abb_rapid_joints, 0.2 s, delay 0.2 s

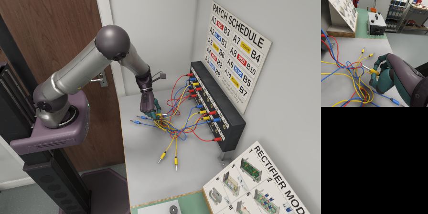R joints 16 52 48 111 104 -79 20, 476 23 131, 42 -9 -90, -43 -90 -11, 1, tips 19 36 105, 21 58 108, 6 45 63, -10 43 56, -22 42 51. Torso joints 804. Base. Camera 346 -642 836, 15 71 -69, 98 -22 -1
MoveAbsJ [15.7,51.8,47.8,111.2,104.5,-78.6,20.5], vmax, fine, tool0;
g_MoveTo 0.7;
Set_thumb [19.2,35.7,105.4];
Set_index [21.1,58.0,107.5];
Set_middle [6.5,44.9,62.7];
Set_ring [-9.9,43.0,55.6];
Set_little [-21.8,41.7,51.1];
Set_torso [804.3];
Set_base [0.0,0.0,0.0];

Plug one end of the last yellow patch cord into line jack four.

MoveAbsJ [8.9,51.7,48.1,113.2,92.4,-75.5,12.9], vmax, fine, tool0;
g_MoveTo 0.0;
Set_thumb [22.7,50.8,96.4];
Set_index [21.0,44.0,98.6];
Set_middle [6.5,45.0,62.7];
Set_ring [-10.0,43.3,55.4];
Set_little [-21.1,40.9,51.7];
